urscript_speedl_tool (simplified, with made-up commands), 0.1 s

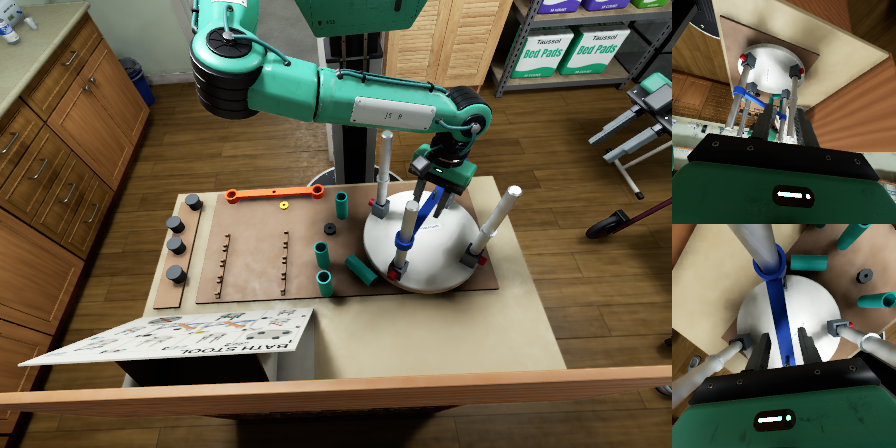R 163 570 407, -14 97 -20, -81 0 59, 40. L 470 453 443, -62 77 -13, 21 0 -98, 32. Base. Camera 766, -5 84 54, 100 5 0

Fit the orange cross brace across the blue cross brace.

right: speedl(in_tool([0.090, 0.060, -0.143, -0.06, 0.00, 0.26]), a=5)
right: rq_move(162)
left: speedl(in_tool([0.000, 0.000, 0.000, 0.00, 0.00, 0.00]), a=5)
left: rq_move(180)
set_base([0.000, 0.000, 0.00])
